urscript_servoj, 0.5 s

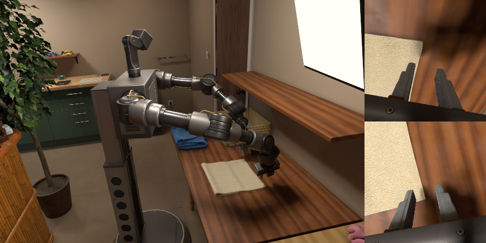R joints 85 22 -123 54 -31 31 -144, 685 -199 73, 12 47 -87, 96 17 22, 32. L joints 88 -5 -124 58 -53 5 79, 643 30 68, 22 -4 -98, 96 17 21, 32. Torso joints 796. Base. Camera 339 -1200 822, -5 92 -40, 100 3 -6
servoj([1.4803, 0.3776, -2.1481, 0.9413, -0.5449, 0.5463, -2.5168]) # right
rq_move(180) # right
servoj([1.5337, -0.0893, -2.1621, 1.0065, -0.9204, 0.0816, 1.3715]) # left
rq_move(180) # left
set_torso([0.796])
set_base([0.000, 0.000, 0.0000])

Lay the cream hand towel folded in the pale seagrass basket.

servoj([1.4846, 0.4065, -2.0938, 1.0271, -0.5950, 0.4196, -2.3736]) # right
rq_move(173) # right
servoj([1.5382, -0.0807, -2.1514, 1.0315, -0.9288, 0.0807, 1.3818]) # left
rq_move(173) # left
set_base([0.000, 0.000, 0.0002])
